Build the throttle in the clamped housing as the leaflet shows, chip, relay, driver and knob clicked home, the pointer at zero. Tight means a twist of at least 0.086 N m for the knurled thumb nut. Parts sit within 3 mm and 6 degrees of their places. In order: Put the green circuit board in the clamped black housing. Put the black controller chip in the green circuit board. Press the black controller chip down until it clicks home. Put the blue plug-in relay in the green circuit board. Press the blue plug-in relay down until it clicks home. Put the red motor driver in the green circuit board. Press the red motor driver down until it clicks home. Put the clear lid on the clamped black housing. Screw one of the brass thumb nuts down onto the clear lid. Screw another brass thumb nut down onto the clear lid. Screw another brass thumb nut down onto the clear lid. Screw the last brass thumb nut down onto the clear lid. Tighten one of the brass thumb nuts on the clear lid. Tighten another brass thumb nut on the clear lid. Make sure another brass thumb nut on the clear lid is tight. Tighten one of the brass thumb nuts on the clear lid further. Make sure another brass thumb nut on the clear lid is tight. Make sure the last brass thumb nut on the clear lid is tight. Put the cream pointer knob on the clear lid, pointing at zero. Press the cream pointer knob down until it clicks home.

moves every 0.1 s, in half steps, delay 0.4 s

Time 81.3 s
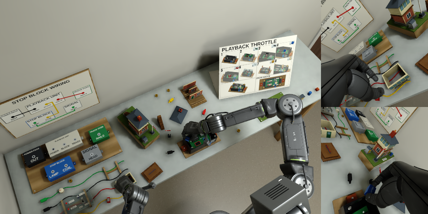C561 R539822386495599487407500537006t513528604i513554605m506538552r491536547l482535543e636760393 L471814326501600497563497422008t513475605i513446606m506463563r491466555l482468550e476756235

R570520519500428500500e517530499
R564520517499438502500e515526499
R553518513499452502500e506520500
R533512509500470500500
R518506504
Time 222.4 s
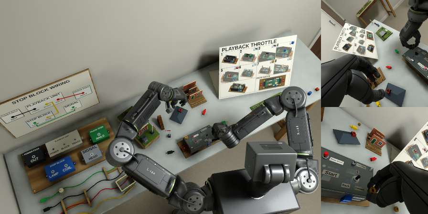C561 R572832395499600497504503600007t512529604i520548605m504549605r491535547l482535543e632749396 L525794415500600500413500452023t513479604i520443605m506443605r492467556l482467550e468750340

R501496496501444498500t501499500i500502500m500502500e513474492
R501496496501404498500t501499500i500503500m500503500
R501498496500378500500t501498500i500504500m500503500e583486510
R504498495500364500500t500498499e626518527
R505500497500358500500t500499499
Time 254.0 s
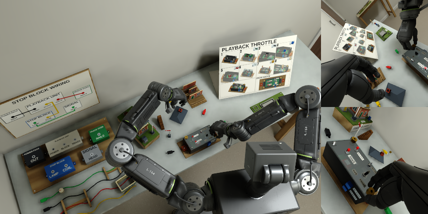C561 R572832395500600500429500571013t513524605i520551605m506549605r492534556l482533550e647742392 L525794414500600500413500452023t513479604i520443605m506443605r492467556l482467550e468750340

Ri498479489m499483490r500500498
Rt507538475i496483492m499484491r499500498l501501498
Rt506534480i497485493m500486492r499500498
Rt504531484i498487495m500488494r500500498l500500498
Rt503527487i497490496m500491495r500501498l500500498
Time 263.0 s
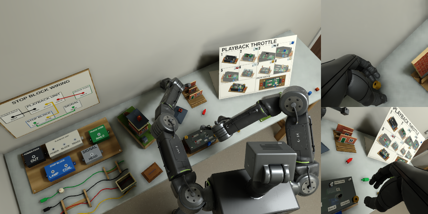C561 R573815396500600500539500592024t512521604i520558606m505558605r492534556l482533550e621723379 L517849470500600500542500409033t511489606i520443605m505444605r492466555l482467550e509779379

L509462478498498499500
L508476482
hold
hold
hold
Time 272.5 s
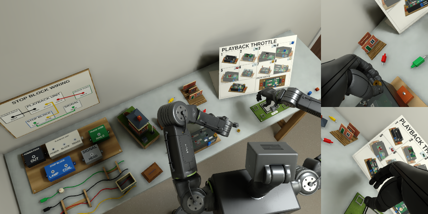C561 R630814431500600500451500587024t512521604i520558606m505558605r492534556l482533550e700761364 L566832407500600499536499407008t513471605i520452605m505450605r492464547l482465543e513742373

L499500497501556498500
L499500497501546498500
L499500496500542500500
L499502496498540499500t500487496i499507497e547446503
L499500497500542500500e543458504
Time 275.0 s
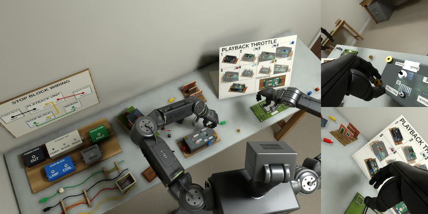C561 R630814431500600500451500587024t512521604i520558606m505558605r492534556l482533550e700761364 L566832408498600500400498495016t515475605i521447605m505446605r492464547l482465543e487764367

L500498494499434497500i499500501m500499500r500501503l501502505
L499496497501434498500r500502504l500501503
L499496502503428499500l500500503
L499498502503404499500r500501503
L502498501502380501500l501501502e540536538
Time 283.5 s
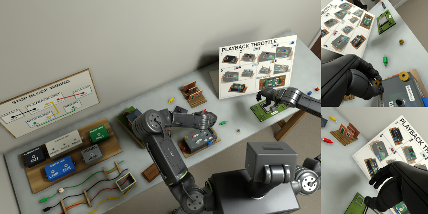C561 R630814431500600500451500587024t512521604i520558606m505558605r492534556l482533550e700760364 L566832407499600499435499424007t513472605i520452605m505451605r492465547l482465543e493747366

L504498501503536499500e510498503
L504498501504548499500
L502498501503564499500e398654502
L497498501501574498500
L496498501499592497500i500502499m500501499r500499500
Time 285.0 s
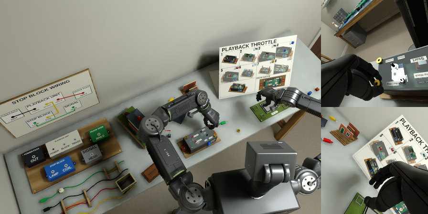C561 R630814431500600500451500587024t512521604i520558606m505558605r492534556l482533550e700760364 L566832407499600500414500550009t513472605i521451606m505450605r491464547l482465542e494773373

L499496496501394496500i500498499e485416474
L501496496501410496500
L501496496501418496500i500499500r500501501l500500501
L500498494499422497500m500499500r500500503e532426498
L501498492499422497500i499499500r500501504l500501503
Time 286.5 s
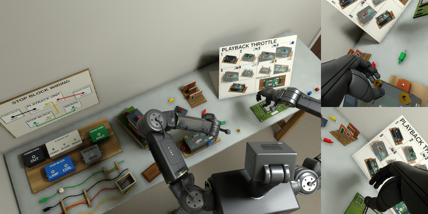C561 R630814431500600500451500587024t512521604i520558606m505558605r492534556l482533550e700760364 L566832407501600498501498400018t513476605i520445605m505446605r491466555l482467549e496755371

L494500500499440502500t501495498i500500499m500502499
Lt502489497i499501498m500505498r500500499l500499499
L496500499500490500500t502485496i499502498m500506498r500500497l501500498
Lt502484496i499504499l501500498
Lt501484495r500500498l501500498
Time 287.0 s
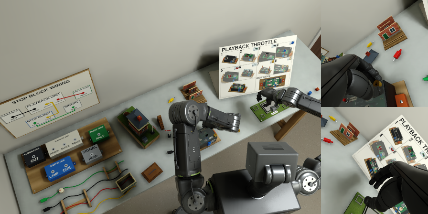C561 R630814431500600500451500587024t512521604i520558606m505558605r492534556l482533550e700760364 L566832407501600500578499437012t512473605i520450606m505448605r492466555l482468550e526742375

L496498499500504500500t501485495r500500498l501500498
L496498499500530500500r500500498
L496498501500562500500r500500498l500500498e474482489
L497500501500596500500t501486495r500500498l500500498
L498500499500622500500e395512487
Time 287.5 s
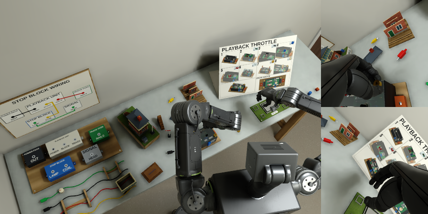C561 R630814431500600500451500587024t512521604i520558606m505558605r492534556l482533550e700760364 L566832407501600500582500443009t513472605i519451605m505450605r492466552l483467547e528742376

L498500499500638500500r500499498l500499498
L498498499500644500500e358536470
L498498499500646500500e370536461
L498498499503642499500e385542460
L498498499503614497500r500499499l500499499e416534466
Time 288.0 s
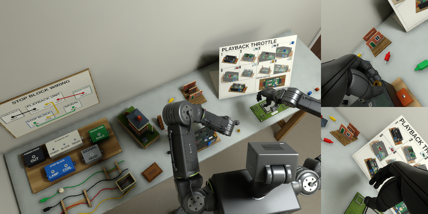C561 R630814431500600500451500587024t512521604i520558606m505558605r492534556l482533550e700760365 L566832407500600499539499408008t513472605i519451605m505450605r492467550l482467545e520740374

L498498499503578497500
L500498500503550497500
L500498500503536499500t498486495r499499499
L500498500501532498500
L500498500500532500500
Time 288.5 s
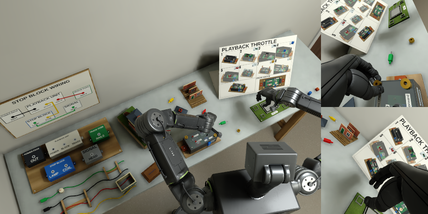C561 R630814431500600500451500587024t512521604i520558606m505558605r492534556l482533550e700760364 L566832407499600498448498415009t514472605i519451605m505450605r492465548l482466543e495747367

L500498500500532500500
L500498500500530500500
L501500498500530500500e552452502
L502498501503534499500e518488504
L503498503503548499500
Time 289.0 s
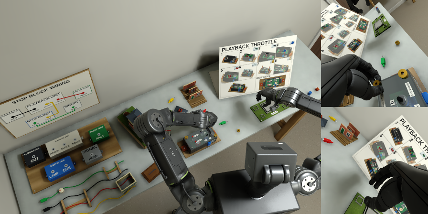C561 R630814431500600500451500587024t512521604i520558606m505558605r492534556l482533550e700761364 L566832407500600499429499430009t513472605i519451605m505450605r491464547l482465542e494745366

L504498501503562499500e402646504
L497498501501572498500i500501499
L496498501499586497500m500502499
L498498499499608497500t500485496i500502499
L501498498499622496500m500504498
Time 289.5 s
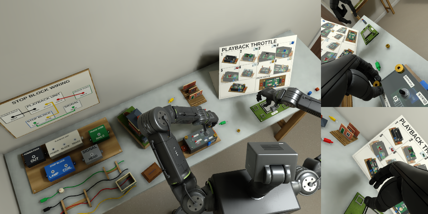C561 R630814431500600500451500587024t512521604i520558606m505558605r492534556l482533550e700760364 L566832407498600499414498449009t512473605i519452605m505451605r491464547l482465542e498741366

L501498498499620496500i499504499e552564540
L503498499499596496500t499493498i499502499m500503499
L503496499499560496500t499500500i500501500m500501500
L501496498501514498500t499502500i500499500m500499500
L498496499501466498500i500498500m500498500
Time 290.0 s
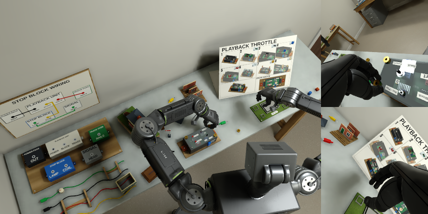C561 R630814431500600500451500587024t512521604i520558606m505558605r492534556l482533550e700760364 L566832407498600500402498522009t513471605i520451605m506450605r491464547l482465542e488769369

L496496499502424501500t499501499i500498500m500497500e455476471
L496498499502390501500t500502499i500497500m500497500
L497496497501380498500i500498500e456428460
L499496496501390496500
L499496496501406496500
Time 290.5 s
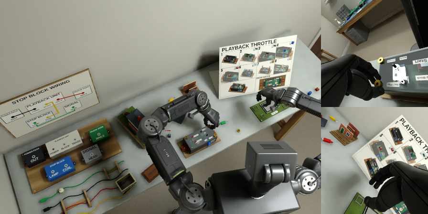C561 R630814431500600500451500587024t512521604i520558606m505558605r492534556l482533550e700760364 L566832408499600500409499541013t513474605i520449605m506448605r491464547l482465542e493773372

L501496496501418496500r500500501l500500501
L500498494499420497500r500501503l500501504e534424499
L500498494499420497500l500501503
L502498494499418497500r500501505l501501505
L500496500503412499500i500499500e496538511
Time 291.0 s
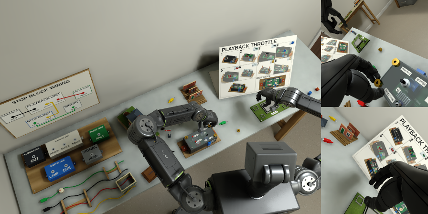C561 R630814431500600500451500587024t512521604i520558606m505558605r492534556l482533550e700761364 L566832408498600500406498465017t513476604i520446605m506446605r491464547l482465542e487758366

L499496502503392499500m499500500r500500503l501501503
L501496503503374499500r500500502l500500501e544532540
L504496501503360499500l500500501e584502551
L504496499503356499500t500497500i500502500m500504500r500501502l500500501e631452551
L503498499504356501500t500496500i500503500m500505500e668414538
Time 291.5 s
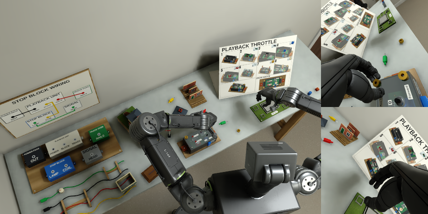C561 R630814431500600500451500587024t512521604i520558606m505558605r492534556l482533550e700760364 L566832407499600498442498418018t513476604i520446605m506445605r491466553l482467548e489752366

L498498499503360503500t500496500m500505500e680410521
L494498500503372505500t500496500i500503500m501500500e653436508
L494498500501394503500t500496500i500503500
L494500498501432503500t500501500i500503500m500500499
L496500499i500504501
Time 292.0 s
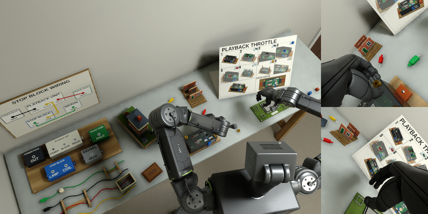C561 R630814431500600500451500587024t512521604i520558606m505558605r492534556l482533550e700760364 L566832407502600498537498407013t513473604i520448605m505448606r491466556l482467550e507749374

Lt501495499i500499500m499502499
Lt502488497i499501499m500504499r500500499l501500499
Lt502484496i499503498m500506498r500500497l501500498
hold
L496500499500522500500i499505498r500500497l501500498e501482492
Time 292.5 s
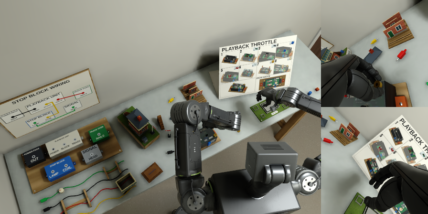C561 R630814431500600500451500587024t512521604i520558606m505558605r492534556l482533550e700760364 L566832408500600500582500442013t512475605i520451606m505448605r491466556l482467550e528742376

L497500501498554499500l501500498
L497498501498590499500r500500498
L498500499498618499500r500500498l500500498e392516490
L498498499501636498500e365530483
L498498499501642498500i500503499r500500498l500500498
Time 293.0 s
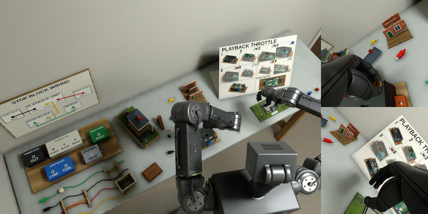C561 R630814431500600500451500587024t512521604i520558606m505558605r492534556l482533550e700760364 L566832407500600500580500440009t511472605i520451605m505451604r491466553l482467548e528742376

L500498500503646499500e369534463
L501498498503644499500e380542461
L500498500503620499500t499486495r500499499l500499499e407540468
L500498500503584497500
L500498500503554497500
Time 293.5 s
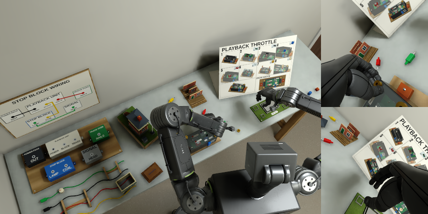C561 R630814431500600500451500587024t512521604i520558606m505558605r492534556l482533550e700760365 L566832408500600498502498400008t513473605i520452604m505452604r492467550l482467545e509742372

L502498501503540499500
L502498501501534498500r500499499l500499499
L502498501501532498500
L501498498501530498500
L501498498500532500500
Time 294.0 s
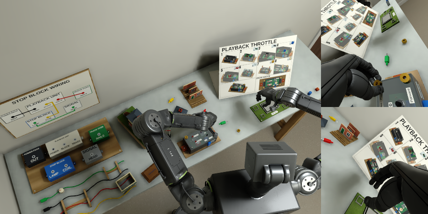C561 R630814431500600500451500587024t512521604i520558606m505558605r492534556l482533550e700760364 L566832407499600499438499422008t513472605i520451605m505451604r492466548l482466544e493748366

L501500496500532500500t498487496r500499499e556448502
L504498499502534501500
L506498502503546499500
L504498501503562499500e399646501
L498498499499572497500t500485495i499501500
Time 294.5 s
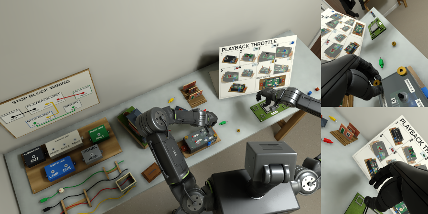C561 R630814431500600500451500587024t512521604i520558606m505558605r492534556l482533550e700760364 L566832407500600499423499436008t513471604i520451605m505451604r492465548l482465543e497741366

L496498501499586497500i500499500
L498500499499608497500i500501499
L501498498499622496500t500487496i499503499
L501498496499620496500i499504499e550568540
L501498496499596496500t500493498i499502499m500502499
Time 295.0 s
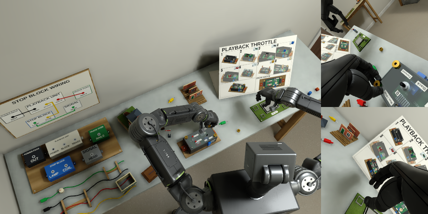C561 R629814431500600500451500587024t512521604i520558606m505558605r492534556l482533550e700760364 L566832407498600500406498467008t511473605i520452604m505452604r492464547l482465543e489755366

L501498498499560496500t500499500i501500500m500501500
L501496498501514498500t500501500i500499500m500499500
L498496499500466500500t499501500i500498500m500498500e481488487
L496496499500424500500t499502500i500497500m500497500
L496498499500390500500t499502499e444450459
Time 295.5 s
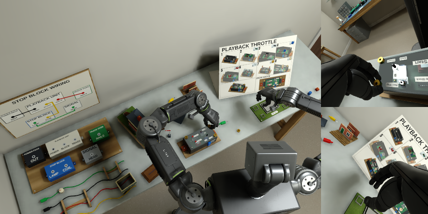C561 R630814431500600500451500587024t512521604i520558606m505558605r492534556l482533550e700760364 L566832407499600500410499543008t512471605i520451605m505450604r492464547l482465543e493773372

L497496497501380498500i500498500
L499496496501390496500
L501496496501406496500e509400484
L501496496501418498500e533392494
L500496494499422497500t500501500m500499500r500500501l500501502e539412498
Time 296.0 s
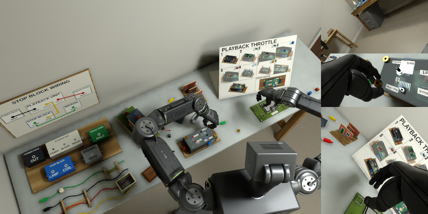C561 R630814431500600500451500587024t512521604i520558606m505558605r492534556l482533550e700761364 L566832408498600500402498518014t512474605i520447605m505448604r492464547l482465543e489770369

L500498494499424497500r500501503
L502498494501422498500r500503504l501501505
L501498498503418499500i500499501m500499501r500501505l500500503
L499496502503398499500l500500503e508546521
L499496502503378499500t501500500r500500503e539534536
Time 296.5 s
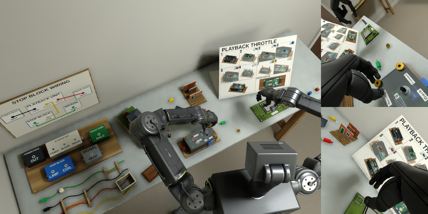C561 R630814431500600500451500587024t512521604i520558606m505558605r492534556l482533550e700760364 L566832407499600499416498445017t512476604i520446605m505447605r492464548l482466544e490750365

L502496501503362499500e574512550
L504496499503358499500t501498501i500504500m500503500r500500502l501501502e620466552
L503496499502356501500t500496501i500506500m500506500e661422542
L500498500503358503500t500496500i500506500e679408525
L496498501503368505500t500494500i500506500m500501500e663424509
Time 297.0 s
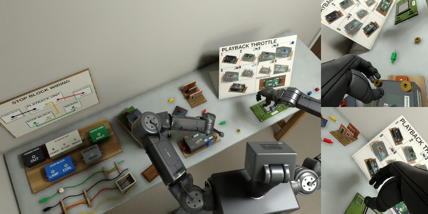C561 R630814431500600500451500587024t512521604i520558606m505558605r492534556l482533550e700760364 L566832407500600498472498404018t512476604i520445606m505446605r492466554l482466548e491755368

L494500500501388503500i500506500m500500499
L494500498501424503500t501497499i499502499m499504498
Lt501493497i499502498m499508497r500500499l500500499
Lt502487495i498504497m499509497r500500497l500500498
Lt502489497i499504499m500504499
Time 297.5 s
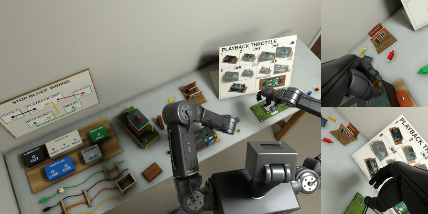C561 R630814431500600500451500587024t512521604i520558606m505558605r492534556l482533550e700760364 L566832407501600499559499419011t512473605i521452606m506448606r492466555l482467550e520743375

Lt502488496l501500498
Lt502487496i499505499m500503499r500500498l501500498
L498498499500518500500t501486496i499506498m500505498r500500498e504484493
L498498499500548500500r500500498l500500498
L498498499500584500500t501487496r500500498l500500498
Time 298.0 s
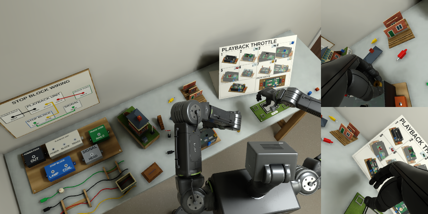C561 R630814431500600500451500587024t512521604i520558606m505558605r492534556l482533550e700760364 L566832408500600500582500443008t512473605i520453605m505451605r492466553l482467548e528742376

L499500497498614499500i498505498r499500498e403508489
L498500499499632497500e366532486
L498500499501640498500
L499498497503644499500r500499499l500499499e366536465
L499498496503646499500e378542460
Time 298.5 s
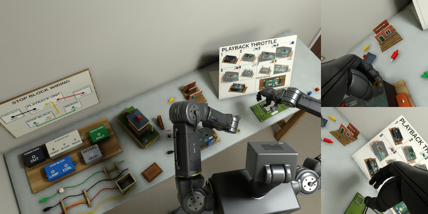C561 R630814431500600500451500587024t512521604i520558606m505558605r492534556l482533550e700760364 L566832408500600500561500421008t512473605i521454605m505451605r492466550l483467545e526740374

L499498497503628499500e402538464
L498498499503592497500e439524474
L498498499503560497500t499487496i499505498m500504498r500499499l500499499
L498498499503542499500
L498498499501534498500
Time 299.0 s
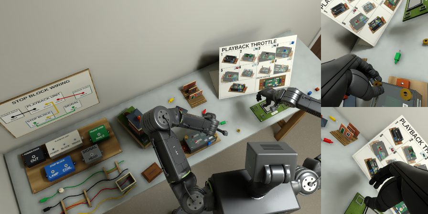C561 R630814431500600500451500587024t512521604i520558606m505558605r492534556l482533550e700760364 L566832408499600498475498403008t513473605i520453605m505451605r492466548l482466544e500745370

L498498499500532500500
L498500499500532500500
L501500498500532500500
L499500496500532500500e554450503
L502500501503536499500
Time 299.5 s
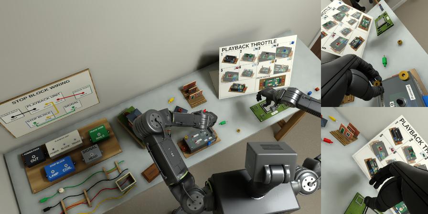C561 R630814431500600500451500587024t512521604i520558606m505558605r492534556l482533550e700761364 L566832407499600499432499426008t513473605i520453605m506451605r492465547l482465543e493746366

L501498503503548499500
L500498500503562499500e403646502
L496498499499572497500t497486495i500503499m500502499r500499499e410670500
L494500500499584497500
L496500499499606497500
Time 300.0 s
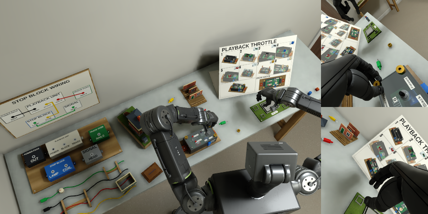C561 R630814431500600500451500587024t512521604i520558606m505558605r492534556l482533550e700760364 L566832407499600499417498444008t513472605i520453605m506451605r492465547l482465543e500738366

L499498497501620498500m499504499
L501500498499620497500i498505498m499505498e555556539
L501498498499596496500t499493498i499503499m500503499
L500498500499558497500t500499500i501500500m501500500
Re499502502 L498496499501512498500t500501500i500499500m501499500e511498506
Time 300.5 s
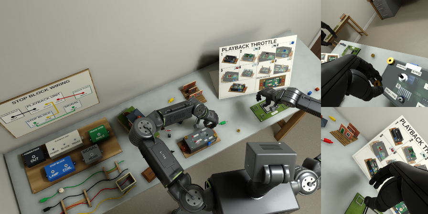C561 R630814431500600500451500587024t512521604i520558606m505558605r492534556l482533550e700760364 L566832407498600500400498504008t513473604i521453605m506450605r492464547l482465543e487766367

L496496501500466500500t500501500i500498500m500498500
L496496501501424503500t499501500i500498500m500497500e457470471
L494498498501390503500t500502500i500497500m500497500
L497496497501382498500i500497500m500497500e456428460
L499496496501396496500
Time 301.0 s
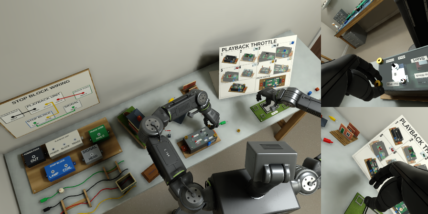C561 R630814431500600500451500587024t512521604i520558606m505558605r492534556l482533550e700760364 L566832407500600500414500551011t513474605i521452606m506450605r492464547l482465543e494773373

L501496496499416496500e508404484
L503498497501428496500
L501498498501434498500i499498500r500501501l501502502e563384500
L500498494498438499500r500502505l500501504e547422498
L499496491498440499500r500501504l500501503e503494499
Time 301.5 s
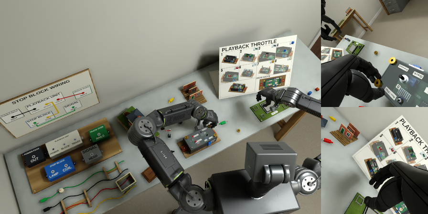C561 R630814431500600500451500587024t512521604i520558606m505558605r492534556l482533550e700761364 L566832408498600500401498485017t513476605i521447606m506446605r492464547l482465543e486762366

L499498496499438497500r500501505l500500502e468548500
L497498501503438499500t500499500l500501504
L497498503503430499500r500500504
L500496500503406499500m499500500r500500502l500500502
L503496499503380499500l501500501e543530537
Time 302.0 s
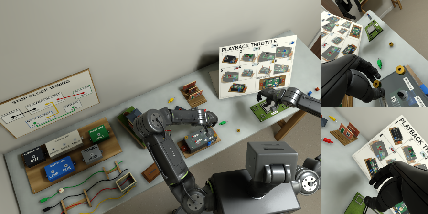C561 R630814431500600500451500587024t512521604i520558606m505558605r492534556l482533550e700761364 L566832407498600498422498437019t513477605i520445606m506445605r492466551l482467546e493745365

L503496499503364499500r500500501e582504550
L503498499502358501500t499495500i500505500m500504500e631454551
L503498499501356503500t499494500i500506500m500505500e666416540
L498498499501360503500t500494500i500507500m500505500e678412522
L496498501503372503500t500498500i500507500m500501500e658430507
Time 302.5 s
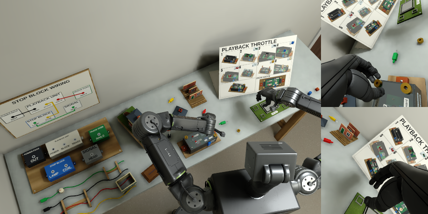C561 R630814431500600500451500587024t512521604i520558606m505558605r492534556l482533550e700761364 L566832407500600498476498403018t513476605i520445606m505445605r492466555l482468550e491755368

L494500500503394503500t501499499m500501499
L494500498501432503500t502492498i499502499m500506498r500500499
Lt503486496i499502498m500509496r500500498l500500498
Lm499510496r500500497
Lt503485496l501500498
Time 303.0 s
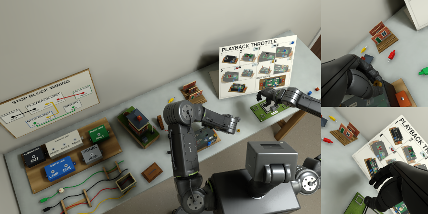C561 R630814431500600500451500587024t512521604i520558606m505558605r492534556l482533550e700761364 L566832408501600500568499427011t511473605i521453606m505447607r492466556l483468550e521743375

Lt504485495i499503499m499511495r500500498l501500498
Lt504484495r500500498
L497500497m499512495r500500498l500500498
L497500497500520500500m498513495r500500498l500500498e500488494
L498500499500550500500r500500498
